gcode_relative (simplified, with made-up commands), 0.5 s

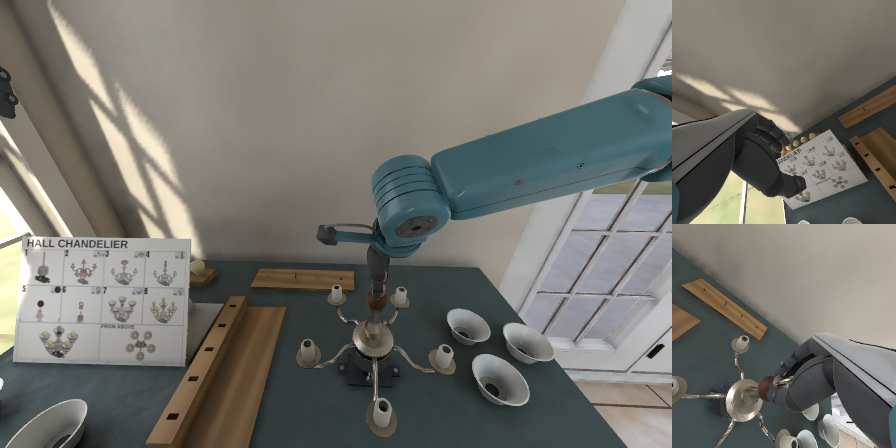R 482 -149 261, -7 3 -100, 92 -38 -7, 17, tips 16 31 124, 21 63 125, 4 63 125. L 539 330 549, 0 0 -100, -100 0 0, 50, tips 15 -14 125, 21 -79 125, 4 -80 126. Base. Head -11 27. Camera 193 -16 547, 87 -17 -46, -19 -98 0

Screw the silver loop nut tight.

T1 G91 G1 X0.1 Y-2.4 Z-0.7 A0.3 B-0.1 C-62.3 S1.9
T1 M100 (thumb) -0.1 1.1 -0.3
T2 G91 G1 X0.0 Y0.0 Z0.0 A0.0 B0.0 C0.0 S50.4
